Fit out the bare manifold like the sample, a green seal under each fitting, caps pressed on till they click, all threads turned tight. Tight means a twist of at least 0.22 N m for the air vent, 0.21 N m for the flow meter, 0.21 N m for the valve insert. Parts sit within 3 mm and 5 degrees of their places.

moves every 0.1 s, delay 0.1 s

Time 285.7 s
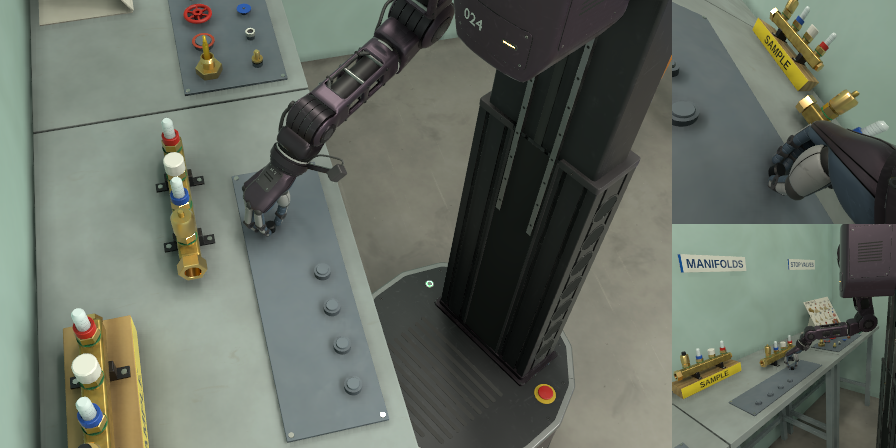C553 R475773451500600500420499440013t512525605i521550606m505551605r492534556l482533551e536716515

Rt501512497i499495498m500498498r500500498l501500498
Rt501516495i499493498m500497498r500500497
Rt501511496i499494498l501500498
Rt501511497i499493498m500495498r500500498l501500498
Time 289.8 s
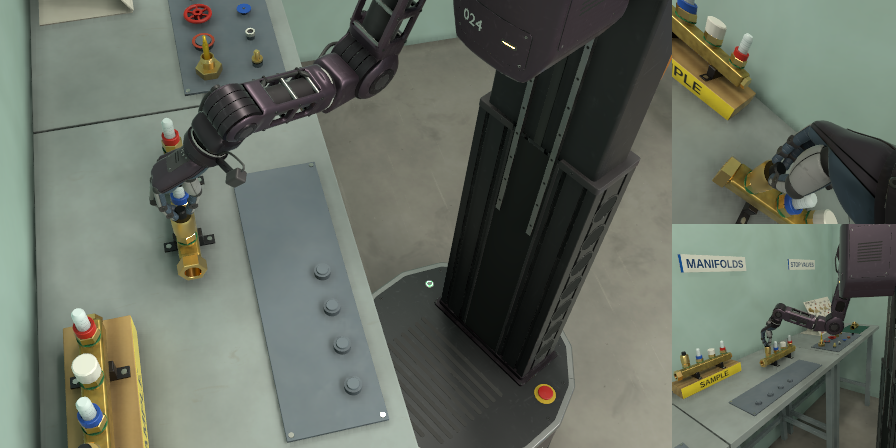C553 R443744437500600500402500482010t513527604i521549606m506551605r491536547l482535543e512717488

Rt501504499i499498499m500498499
Rt500499500i500501500m500501500
Rt500497500i500503500m501503500
R501497500t500495500i500505500m500505500e505502494
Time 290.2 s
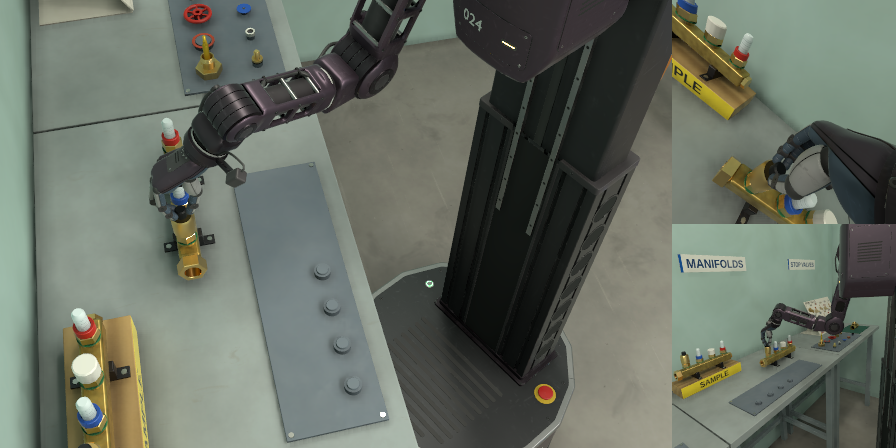C553 R443744437500600500402500481013t513526605i520551606m505552605r491536547l482535543e512717488

R501493500t500494500i500508500m500507500r500499503l500499503e511503485
R500489499500500501500t500497500i500505500m500503500e517503472
R500490499i500502500m500501500r500499506l501499505e520501466
R501494500r500499503l500499502e515500475
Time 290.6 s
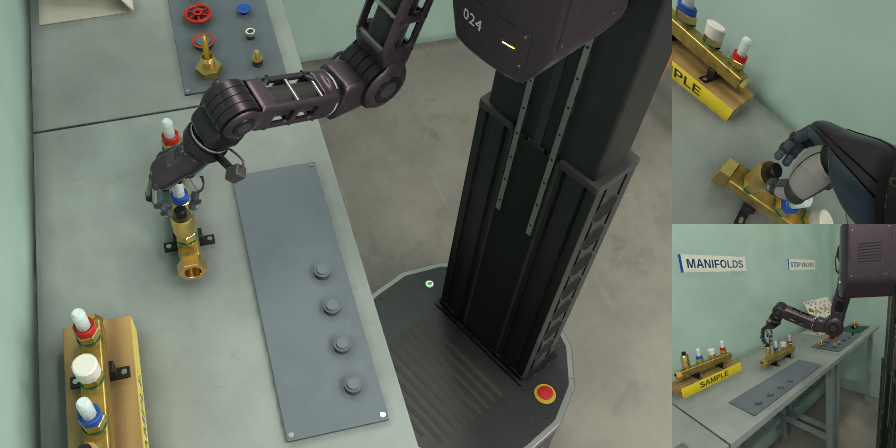C553 R443742437500600500402500481024t513521605i520558606m506558605r491535549l481534545e516718482

Rr500500502l500500501
Rr500500502l500500501
hold
Rt500505500i500494500m500496500r500500503l501499503
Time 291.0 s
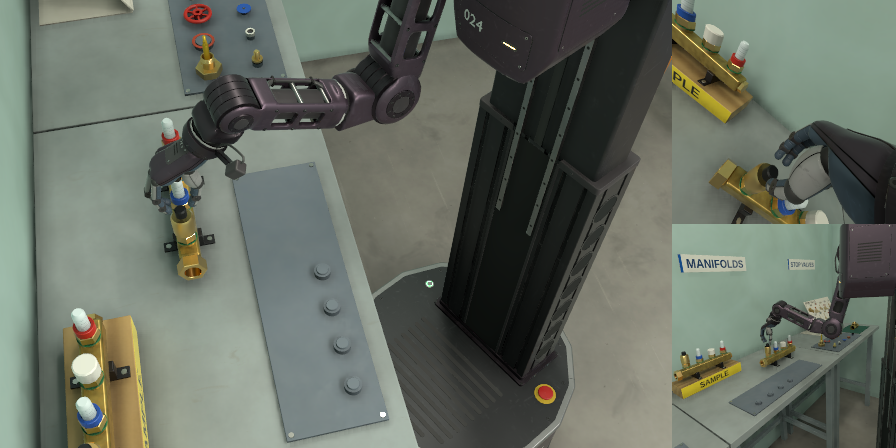C553 R443740437500600500402500481024t513521605i520558606m506558605r491534553l481533547e520718476

hold
Rt500505500i499493499m500495500
Rt500505500i499494499m500495500
Rt500504500m500495500
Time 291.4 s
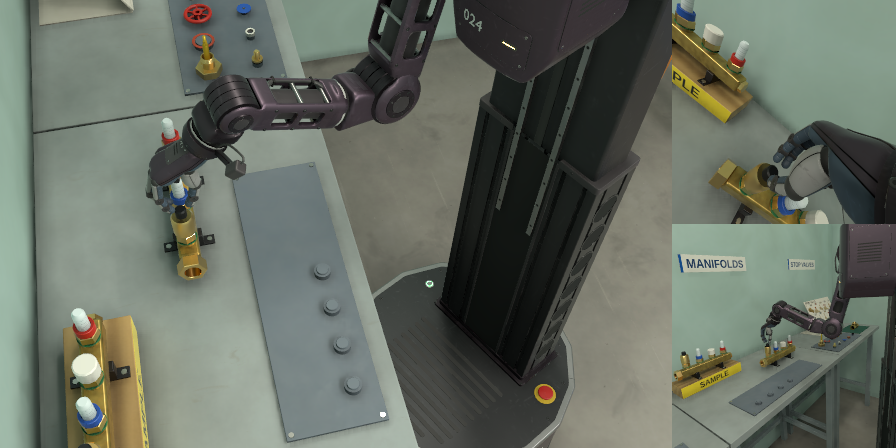C553 R443740437500600500402500481013t513526605i520551605m506553605r491534555l482532550e520718476

Rt499505500i500497500m500495500
Rt500504499i500499500m500498500
Rt500502500m500498500
R501500499t500505498i500498499m499498499
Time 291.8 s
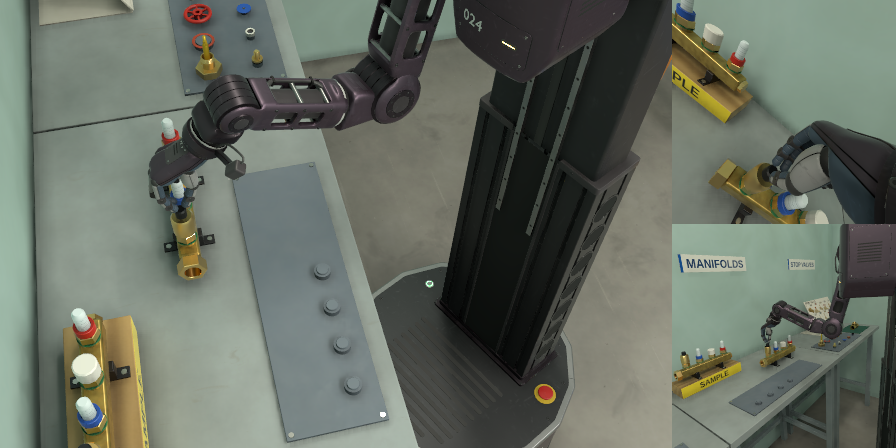C553 R443740437500600500402500481004t513531604i520547605m506548605r491534555l482532550e520718476

R501502499t500499500i500501500m500499500
R501503499t500499500i500500501
R501504499t500498501
R501505500
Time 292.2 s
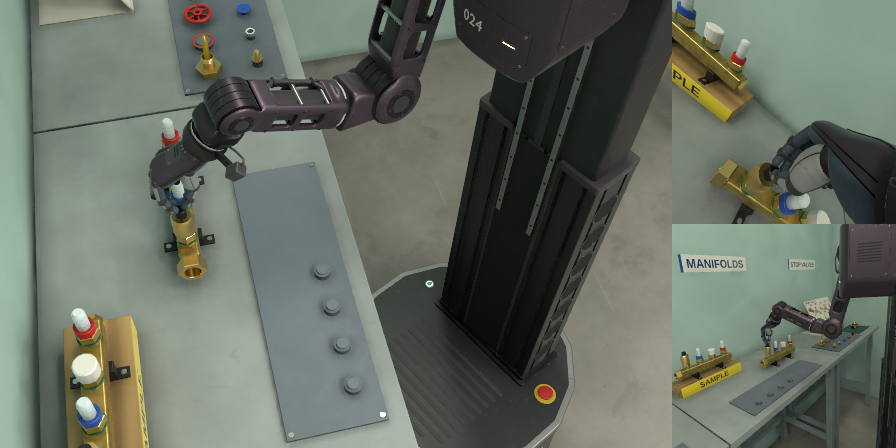C553 R443741437499600500402499481002t513532604i520547606m505546604r491534555l482532550e520719476

R502509500m500501501
R502512500
R502515500m500503502
R502518500
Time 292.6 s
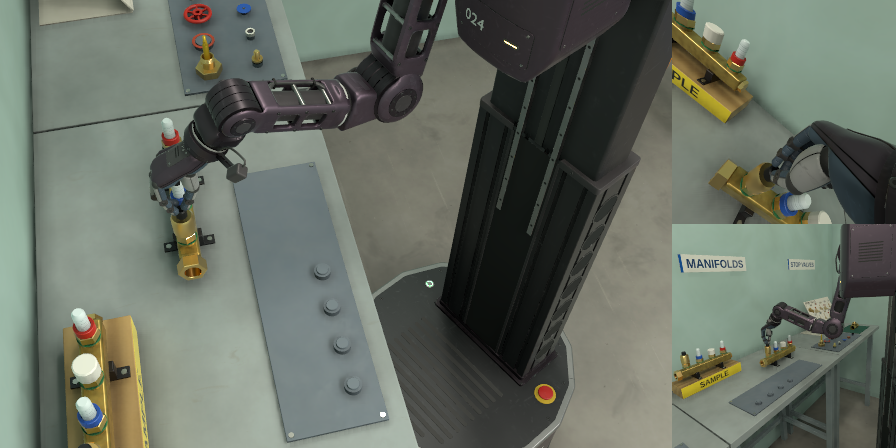C553 R443742437498600499402498482002t513532604i520547606m505546603r491534555l482532550e521718476

Ri501501499m500503503
hold
R501517500501500497500t500498501m500502504
Rt500501500i499499500m500503502
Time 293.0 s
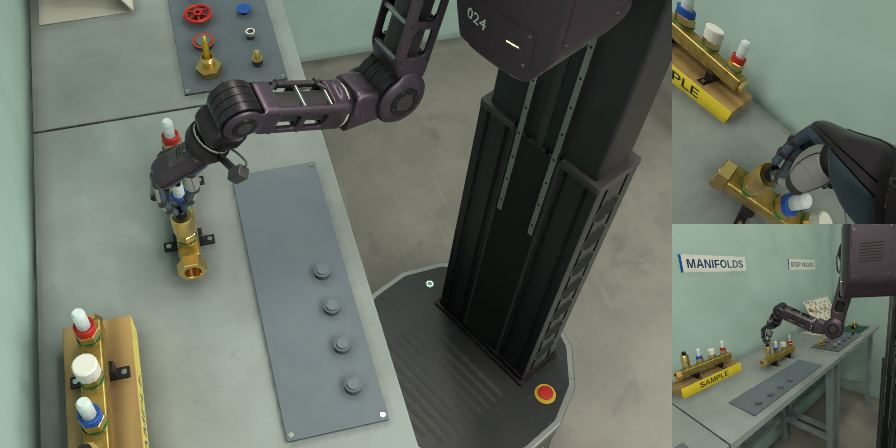C553 R443742437497600499402497481002t513532604i520548605m505546603r491534555l482532550e521719476

R501516500t501504499i499498500m500502502
R501509500t500500499i499501500m500504502
R500501499t500493500i500506500m500507502
R500498499t500489501i500509500m500510502
